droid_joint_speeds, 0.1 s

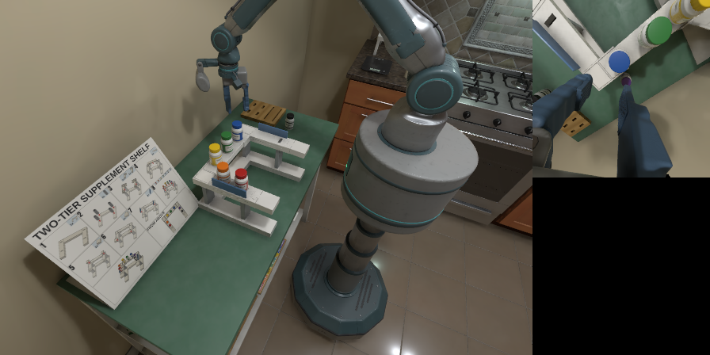R joints -6 44 93 0 43 59, 623 66 270, 0 0 -100, 79 61 0, 45. Torso joints 434. Base. Camera 124 814 844, 29 -63 -72, -89 -45 4

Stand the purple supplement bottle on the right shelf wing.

[0.05, 0.21, -0.24, -0.04, 0.02, 0.65, 0.50, 0.000, 0.000, 0.000, 0.00]
